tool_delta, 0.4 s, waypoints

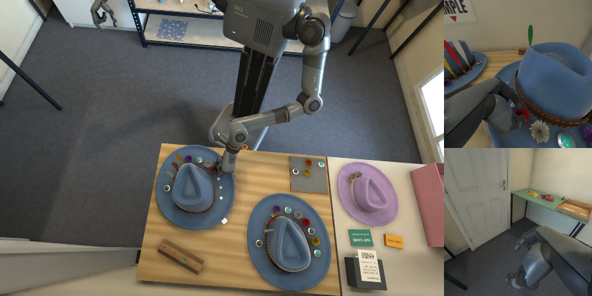R -520 832 984, 27 86 -42, -92 10 -38, 31, tips 17 14 123, 26 79 125, 6 44 75, -13 40 67. L 11 1059 342, -51 86 2, -19 -13 97, 2, tips 17 -33 123, 25 -60 124, 6 -44 75, -13 -40 67. Base. Camera 1963, 3 92 39, 100 -4 0

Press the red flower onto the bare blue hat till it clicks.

R500500500t500500500i500499500m500500500r500500500 L496499506500500500498t500496499i499504499m500500500r500500500 B500500500
